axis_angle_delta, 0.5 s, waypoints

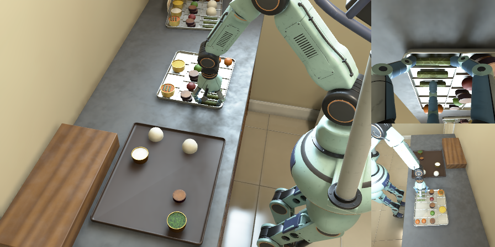R 446 -119 23, 3 -21 -98, 94 -34 10, 65, tips 0 -43 147, 36 22 146, -32 19 146. Base. Camera 55 933 1067, 29 -62 -73, -91 -42 -1

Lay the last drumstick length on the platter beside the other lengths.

position: 0.0 0.0 -0.2; gripper: 7.3; thumb: 0.0 -0.5 0.0; index: 0.4 0.2 0.0; middle: -0.4 0.2 0.0
base: 0.0 0.0 0.0
